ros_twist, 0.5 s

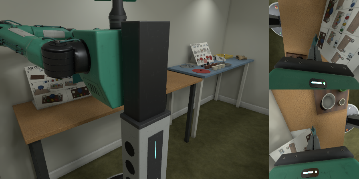R 566 -170 263, 0 -1 -100, -100 1 0, 2. L 567 14 263, 0 -1 -100, 100 0 0, 2. Base. Camera -582 440 523, 72 -60 -35, -64 -77 -1

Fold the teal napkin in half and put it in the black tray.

right_twist: {linear: {x: 0.000, y: -0.003, z: -0.001}, angular: {x: 0.00, y: 0.00, z: 0.00}}
right_gripper: {position: 0.000}
left_twist: {linear: {x: 0.000, y: -0.003, z: -0.001}, angular: {x: 0.00, y: 0.00, z: 0.00}}
left_gripper: {position: 0.000}
cmd_vel: {linear: {x: 0.000, y: -0.146}, angular: {z: -0.002}}
